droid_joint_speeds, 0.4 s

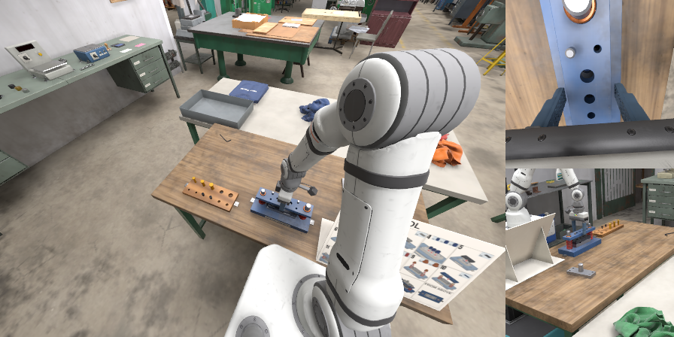R joints -34 24 135 -1 22 122, 359 203 106, -2 -2 -100, -100 -5 2, 65. Torso joints 582. Base. Camera -8 182 767, 56 26 -79, 42 -91 0

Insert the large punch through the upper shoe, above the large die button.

[-0.07, -0.21, -0.07, 0.00, 0.29, -0.04, 0.41, 0.000, 0.000, 0.000, 0.000]
